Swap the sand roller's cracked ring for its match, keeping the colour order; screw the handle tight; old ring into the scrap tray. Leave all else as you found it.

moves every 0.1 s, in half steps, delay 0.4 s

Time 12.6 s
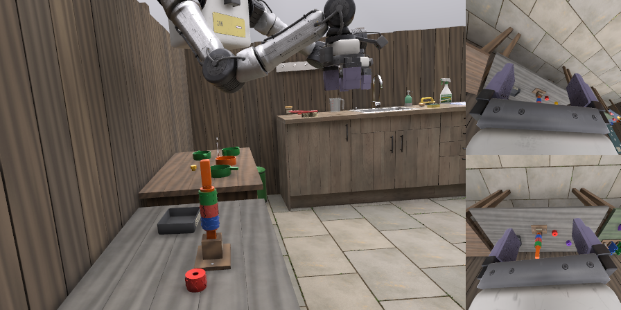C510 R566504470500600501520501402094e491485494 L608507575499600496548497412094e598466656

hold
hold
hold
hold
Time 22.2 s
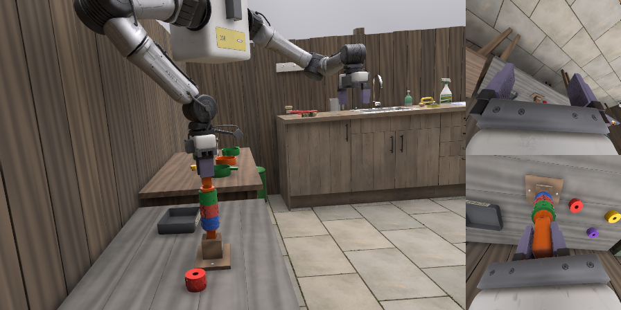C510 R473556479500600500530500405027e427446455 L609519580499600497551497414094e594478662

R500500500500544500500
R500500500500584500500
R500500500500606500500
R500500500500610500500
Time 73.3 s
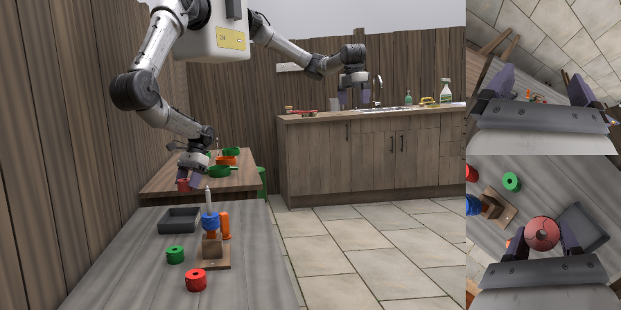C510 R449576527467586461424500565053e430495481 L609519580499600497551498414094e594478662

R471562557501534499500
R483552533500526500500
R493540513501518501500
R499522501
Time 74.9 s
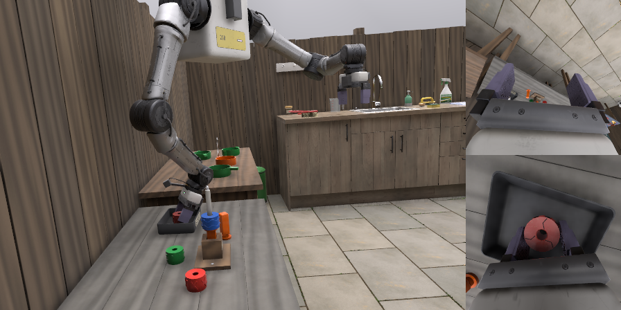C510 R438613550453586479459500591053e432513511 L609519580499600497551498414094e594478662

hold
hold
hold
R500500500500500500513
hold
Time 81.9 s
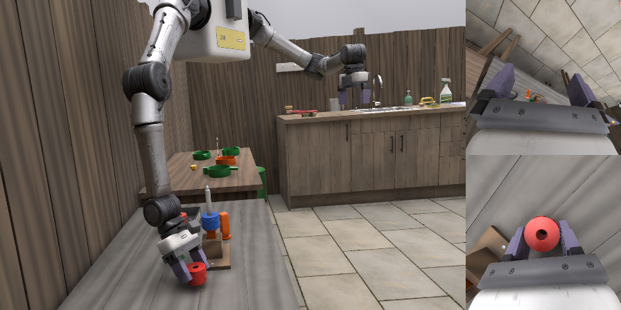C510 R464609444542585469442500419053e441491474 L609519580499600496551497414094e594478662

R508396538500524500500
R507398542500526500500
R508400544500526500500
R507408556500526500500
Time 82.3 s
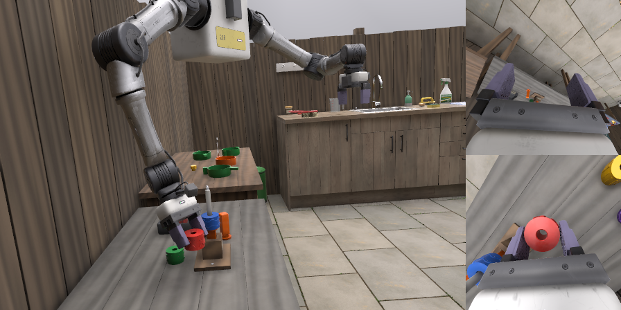C510 R465589446541585467438500422053e430469462 L609519580499600496551497414094e594478662

R508424573500528500500
R506452593500528500500
R505478603500528500500
R503496607500526500500
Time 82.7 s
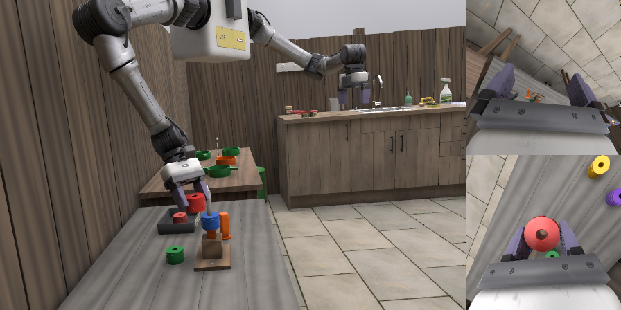C510 R467566456533585460423500436053e423453458 L609519580499600496551497414094e594478662

R502502600500522500500e537560505
R501502572500516500500
R501500542500510500500
R499500521500506500500
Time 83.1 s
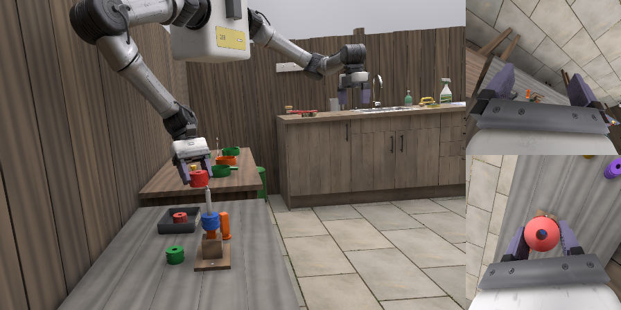C510 R468557475525585454412500452053e422452458 L609519580499600497551498414094e594478662

R499502513
R500502506500502500500
R500500503
hold
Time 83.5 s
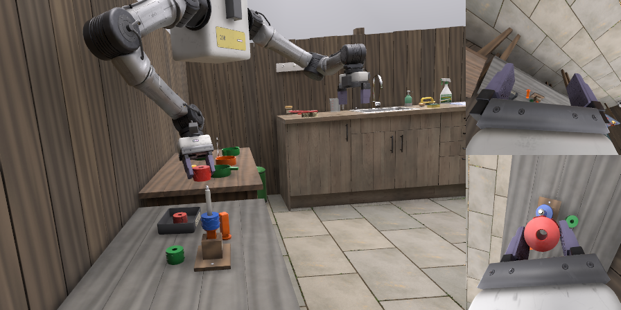C510 R469557487520585452408500461053e427462459 L609519580499600497551498414094e594478662

hold
hold
R508502480
R517504461
R521506451
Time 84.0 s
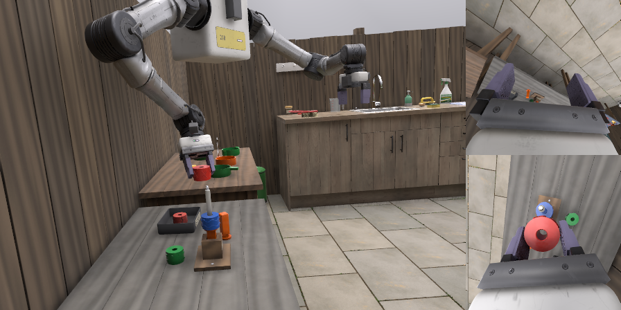C510 R469557489519585452407500463053e428463460 L609519580499600497551497414094e594478662

R519510457
R510518471
R505526489
R500532500
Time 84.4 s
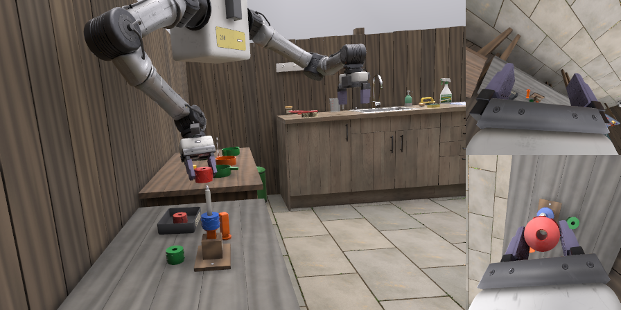C510 R470558486519585451407500463053e428462459 L609519580499600497551498414094e594478662

R500536503
R500548500
R500560500
R500564500
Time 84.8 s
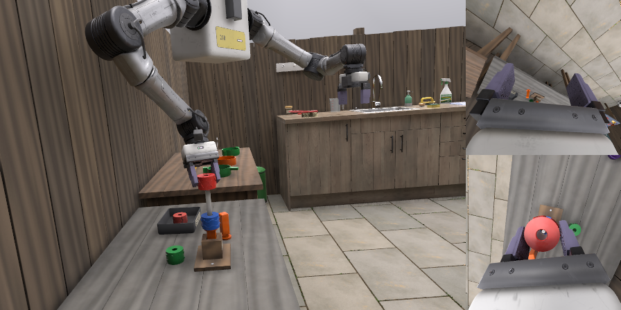C510 R473562479519585452407500463053e429462459 L609519580499600497551497414094e594478662

R500560500
R500546500e523530511
R499530501
R500514500
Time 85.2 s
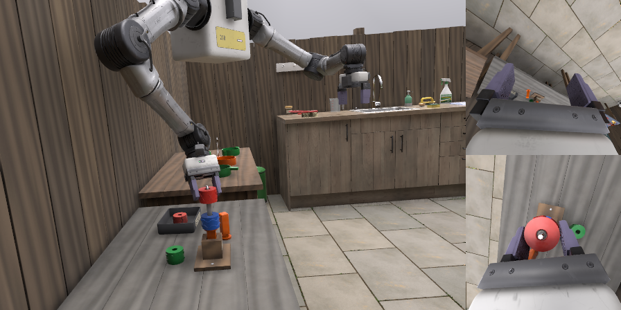C510 R473573479519585452407500463053e433468460 L609519580499600497551498414094e594478662

hold
hold
R500502500500500500517
hold
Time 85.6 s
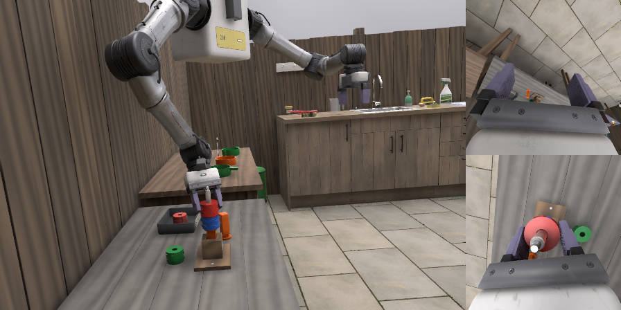C510 R473581479520585451407500463053e437475463 L609519580499600497551498414094e594478662

hold
hold
hold
hold
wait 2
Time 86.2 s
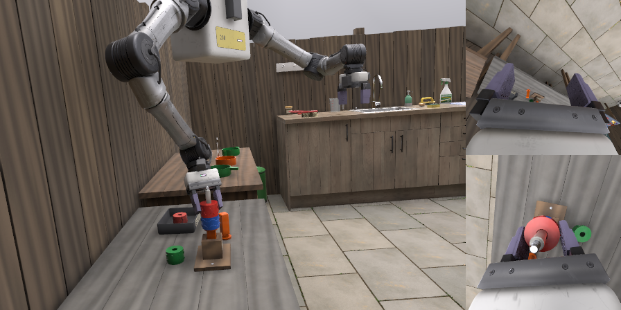C510 R473581479519585451407500463053e437475463 L609519580499600496551497414094e594478662

R500478500
R500450500
R499420499
R499404499500500500510
R492406500
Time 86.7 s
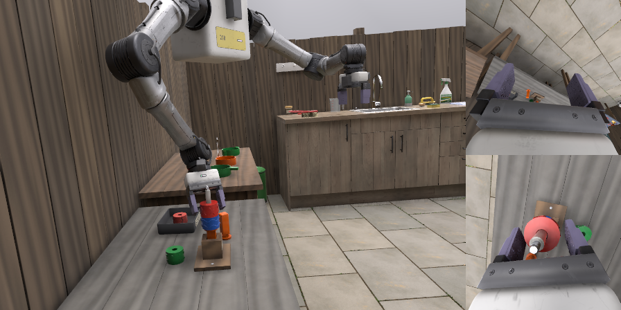C510 R473582479519585451407500463070e437475463 L609519580499600497551497414094e594478662

R479420499500502500500
R450454500500508500500
R426488499503516500500
R411528501503522500500
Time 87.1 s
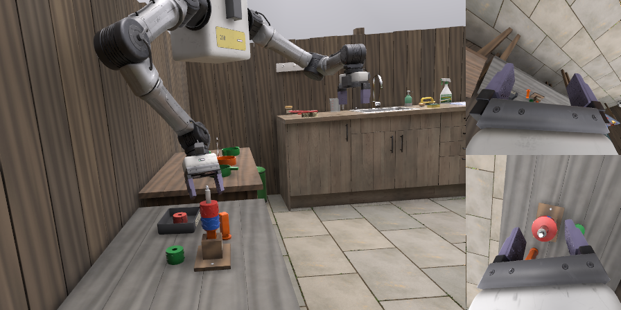C510 R472567479519585452407500463070e431466460 L609519580499600496551497414094e594478662

R415556500503524500500
R435582502503522500500e516548512
R453598500501522501500e532566516
R469606501501520501500
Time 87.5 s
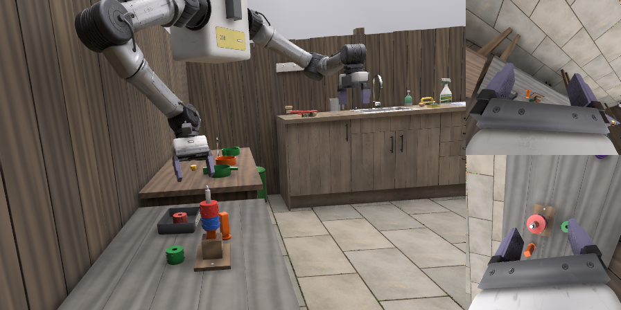C510 R464557480517586451405500468080e423456459 L609519580499600496551497414094e594478662

R475608504504520501500
R480606503504520501500
R489598500501520501500
R494576500501514501500
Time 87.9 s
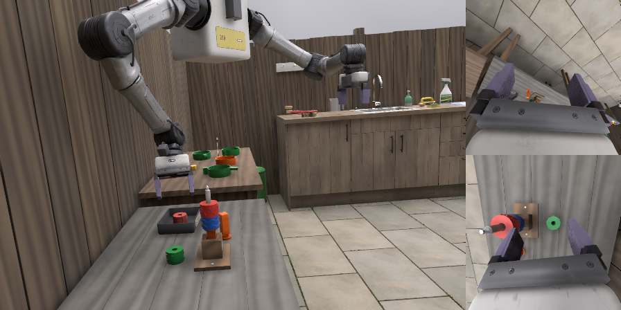C510 R450569480510586451402501482080e425464461 L609519580499600497551498414094e594478662

R499550501501510501500
R499524499
hold
hold
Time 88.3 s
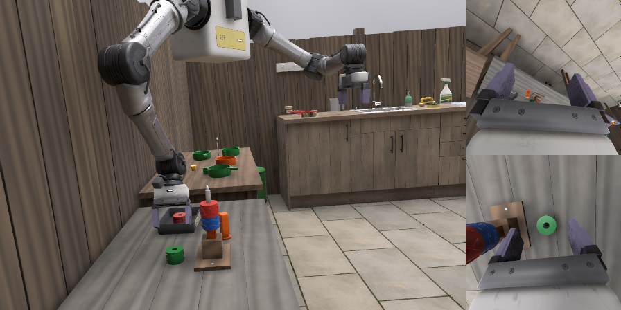C510 R445591480502587451400500496080e431480468 L609519580499600497551498414094e594478662

hold
R500518500500500500488
R501540501e519530518
R500556503e525542529
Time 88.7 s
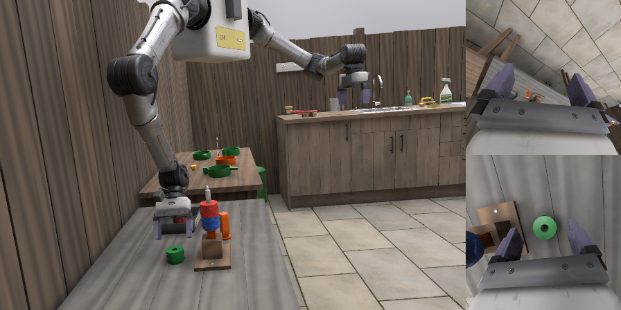C510 R445601480499588452400500502080e433485471 L609519580499600497551497414094e594478662

R501560501
R500550500
R501536501
R500516500
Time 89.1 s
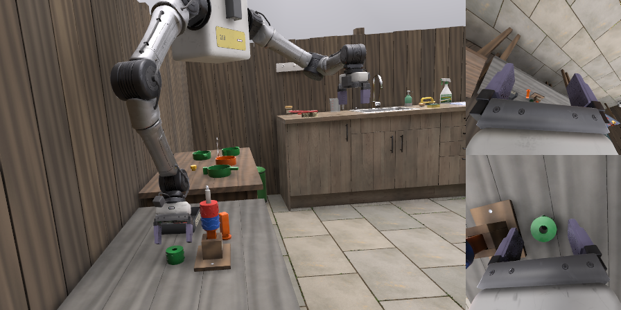C510 R445606480499588452400500502075e434488473 L609519580499600497551498414094e594478662

R500506500
hold
R500500500500500500460
R500498500500500500460
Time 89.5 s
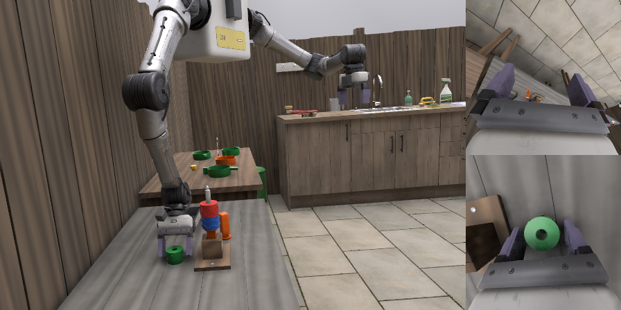C510 R445615480499588452400500502068e438496480 L609519580499600497551498414094e594478662

R500498500500500500460
hold
R500500500500500500460
R500500500500500500460
R500500500500500500490
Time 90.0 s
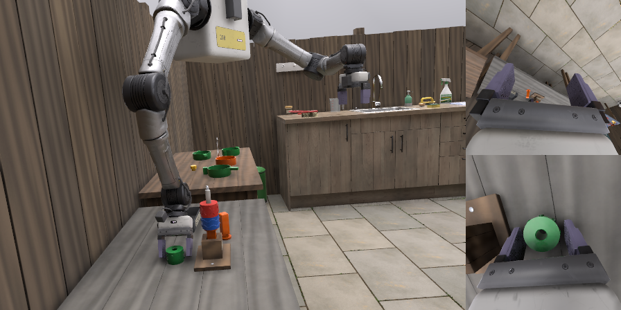C510 R445615480499588452400500502068e438496480 L609519580499600497551498414094e594478662

R500500500500500500490
R500500500500500500490
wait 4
R500480500
R500456500
R501424496
R503404497500498500500
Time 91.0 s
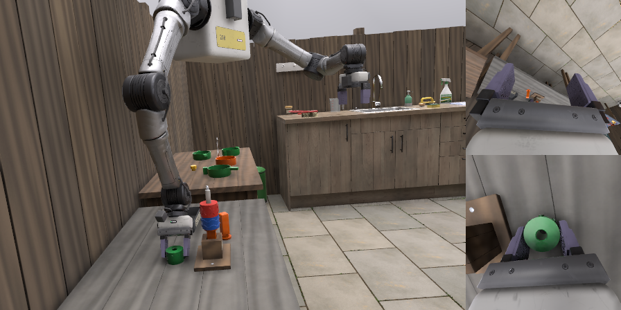C510 R445615480499588452400500502053e438496480 L609519580499600497551497414094e594478662

R507394498500494500500
R511394500500488500500e473422453
R517394499500482500500e475422457
R520396499500480500500e472420463
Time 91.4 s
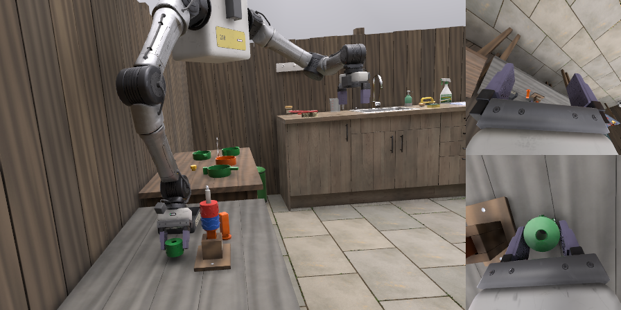C510 R445607480499588452400500502053e435490475 L609519580499600496551497414094e594478662

R520396499499478499500e467422471
R523396502499478499500e467422477
R537408510500476500500
R551422518500476500500
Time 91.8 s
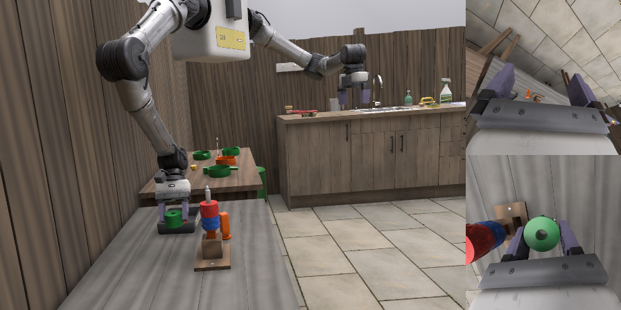C510 R447585480502588452400500495053e429474465 L609519580499600496551497414094e594478662

R568450533501476499500
R572476540500478500500
R559494536500482500500
R536500523
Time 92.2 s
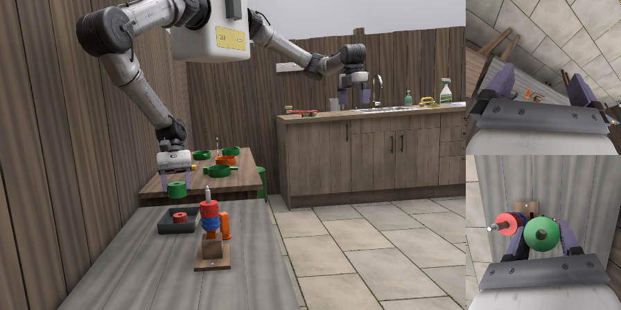C510 R451566480509588453402500482053e423459460 L609519580499600496551497414094e594478662

R516500509500496500500
R511502505
R507500504500498500500
hold
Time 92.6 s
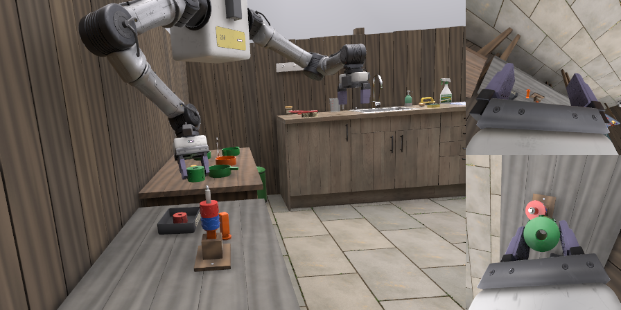C510 R466558488516588455406500465053e426460459 L609519580499600497551498414094e594478662

R500500500
hold
hold
hold
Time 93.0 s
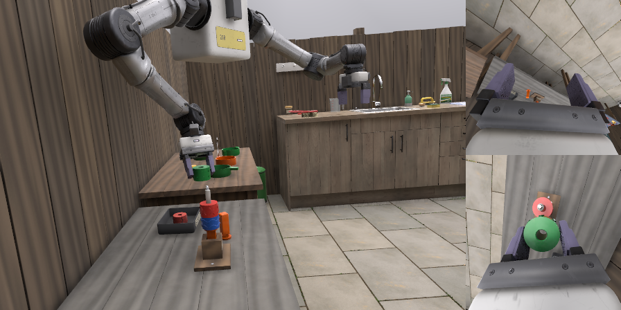C510 R468558489517588456407500463053e428462459 L609519580499600497551497414094e594478662

R508500483
R514502464
R520506453
R517510456
R513516471
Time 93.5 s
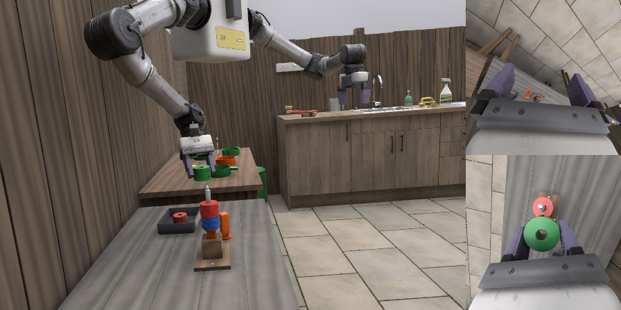C510 R469558489517588456407500463053e428462459 L609519580499600497551497414094e594478662

R507524487
R501530499
R500532500
R499540501e519524504
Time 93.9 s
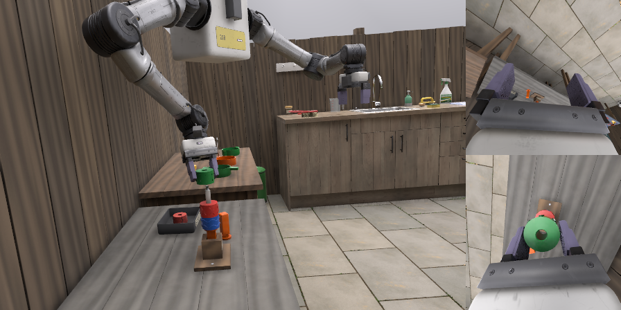C510 R472559481517588456407500463053e428459458 L609519580499600496551497414094e594478662

R500546500e524530506
R500540500
R500528500
R500514500
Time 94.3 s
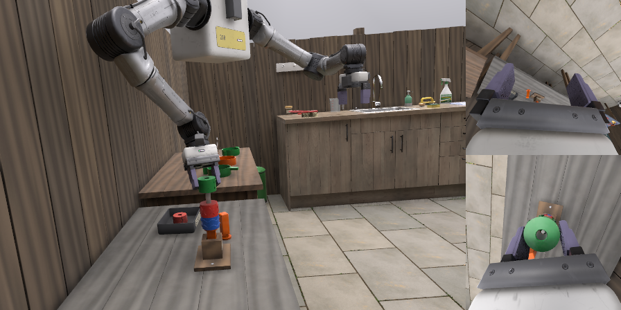C510 R473565480517588456407500463053e430463459 L609519580499600497551498414094e594478662

hold
hold
R500500500
hold
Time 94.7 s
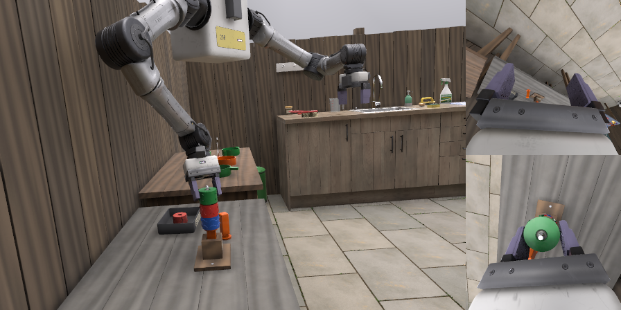C510 R473573480518588456407500463053e434468460 L609519580499600497551498414094e594478662

hold
hold
R500500500500500500517
hold
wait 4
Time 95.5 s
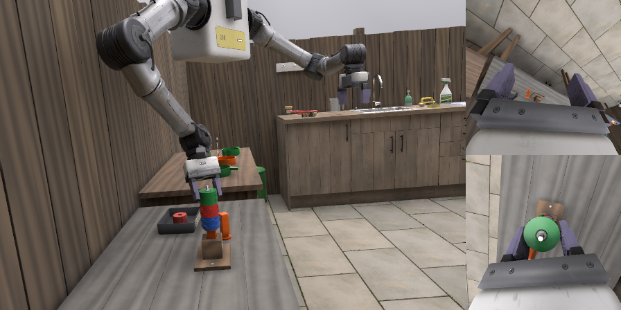C510 R473573480517588455407500463053e434468460 L609519580499600497551498414094e594478662

hold
hold
R500480500
R500456500
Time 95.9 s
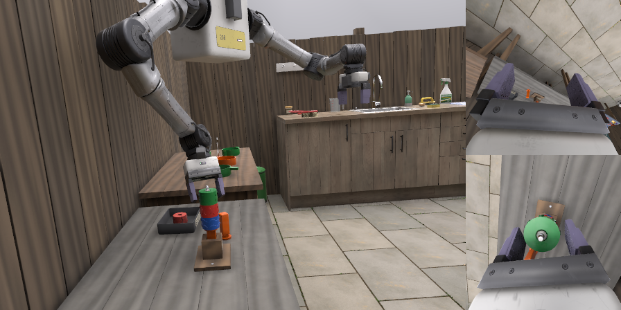C510 R473573480518588455407500463070e434468460 L609519580499600497551497414094e594478662

R500430503
R503420508501498499510
R509436531507498501500
R514464555513498507500
R524500580520496511500
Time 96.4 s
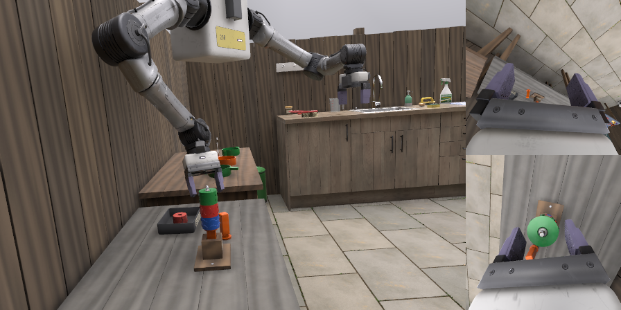C510 R473567480517588456407500463070e432465459 L609519580499600496551497414094e594478662

R525528593524494512500
R521554594527494512500e560562512
R517572584527494512500
R512586569524496512500
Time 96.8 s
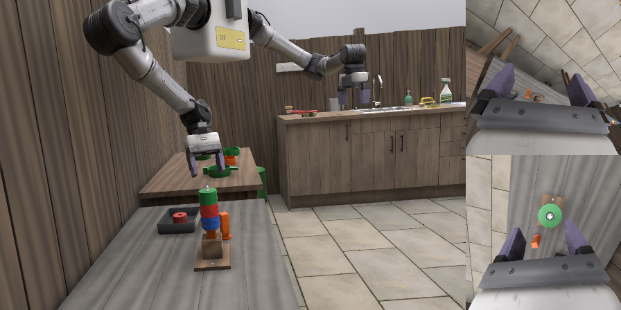C510 R475556487516591461408500462073e429459458 L609519580499600496551497414094e594478662

R507592559524496512500
R506596544524494512500
R504590528523494511500
R500566514517496508500
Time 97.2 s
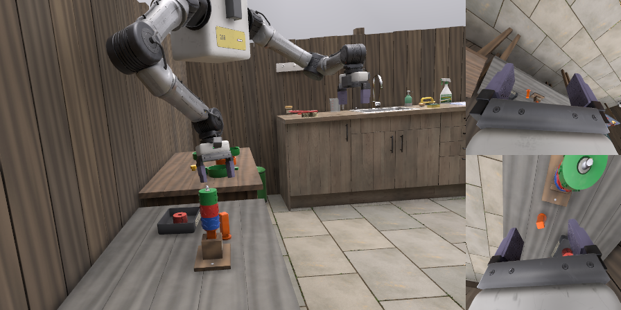C510 R479568505509597479409500458080e439470460 L609519580499600497551498414094e594478662

R499540507511498505500
R499520501506500503500
R500512500
R500506500
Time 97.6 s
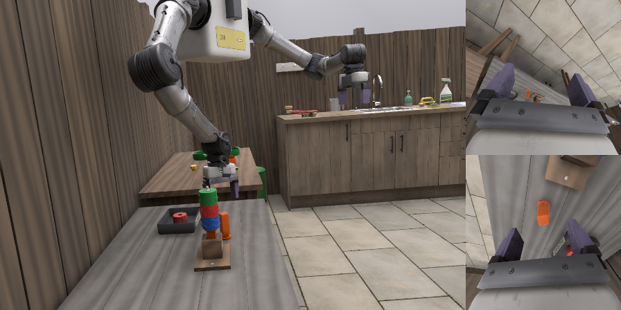C510 R480587513502600496411500454080e449482465 L609519580499600497551498414094e594478662

R500504500
R500502500501500501500
hold
hold
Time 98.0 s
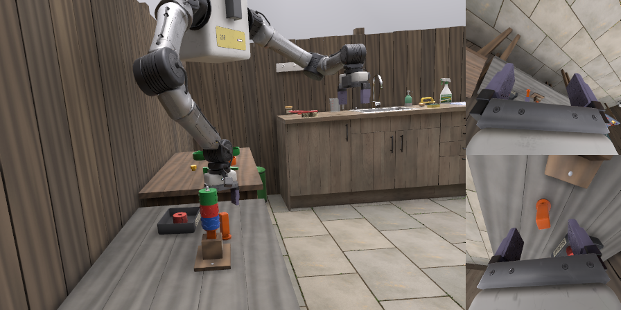C510 R480591514500600499411500454080e451485467 L609519580499600497551497414094e594478662

hold
R500520500500500500482
R500542500500500500465
R499560501
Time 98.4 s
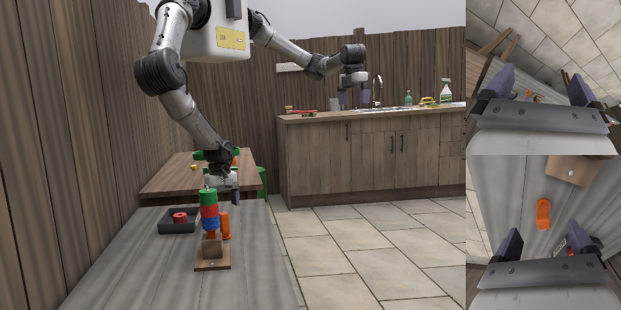C510 R480592514500600500411500454080e451485467 L609519580499600497551497414094e594478662

R499564501
R500556500
R500542500
R501522499
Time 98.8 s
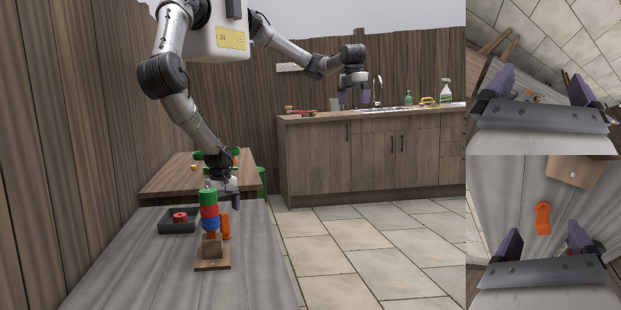C510 R480597514500600500411500454080e452487469 L609519580499600497551498414094e594478662

hold
R500500500
R500500500499500499460
R500500500500500500460
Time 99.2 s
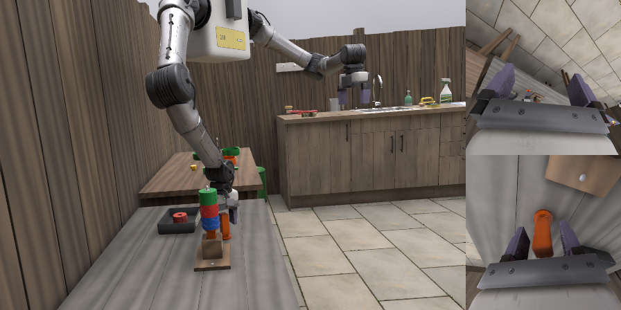C510 R480608514500600500411500454051e455493475 L609519580499600497551498414094e594478662

R500500500500500500460
hold
R500500500500500500460
hold
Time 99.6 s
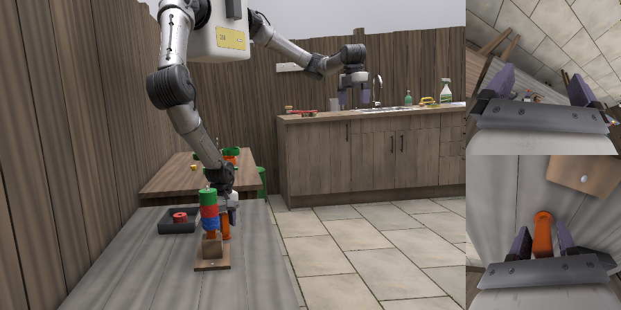C510 R480608514500600500411500454045e455494475 L609519580499600497551497414094e594478662

R500500500
hold
hold
hold
